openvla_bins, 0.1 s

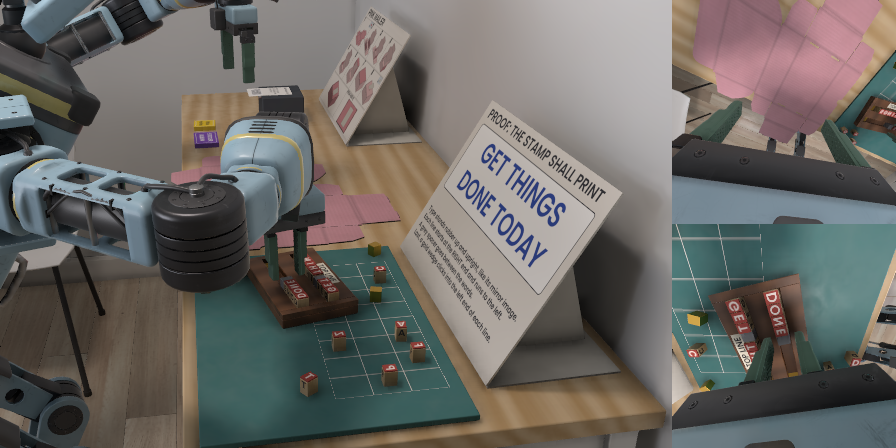R -74 67 1186, 1 91 42, -92 18 -36, 30. L -184 -291 1478, -1 91 41, 42 38 -83, 110. Base. Camera 620, 1 -91 -41

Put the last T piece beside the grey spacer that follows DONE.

131 134 113 128 122 125 71 128 128 128 128 128 128 255 128 128 128
